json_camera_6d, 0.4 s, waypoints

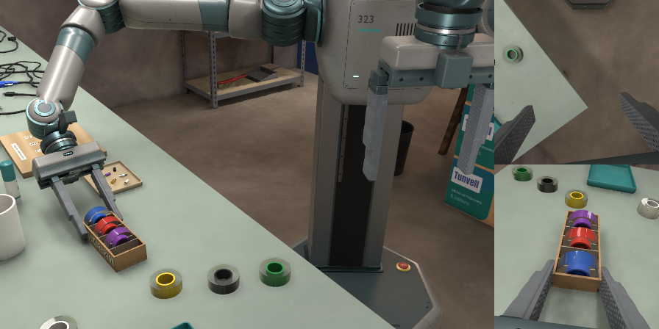R -278 113 933, 52 80 -30, -78 30 -55, 59. L 224 1 646, 0 87 49, 99 -6 10, 119. Camera 552, 0 -89 -46
{"right": {"position": [-0.278, 0.113, 0.933], "rotation": [0.357, -0.519, -0.777, -0.778, 0.296, -0.555], "gripper": 0.059}, "left": {"position": [0.224, 0.001, 0.646], "rotation": [-0.116, -0.483, 0.868, 0.993, -0.058, 0.101], "gripper": 0.119}}

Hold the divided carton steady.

{"right": {"position": [-0.200, 0.108, 0.943], "rotation": [0.319, -0.508, -0.800, -0.827, 0.264, -0.497], "gripper": 0.058}, "left": {"position": [0.146, 0.008, 0.721], "rotation": [-0.686, -0.470, 0.556, 0.719, -0.317, 0.618], "gripper": 0.106}}
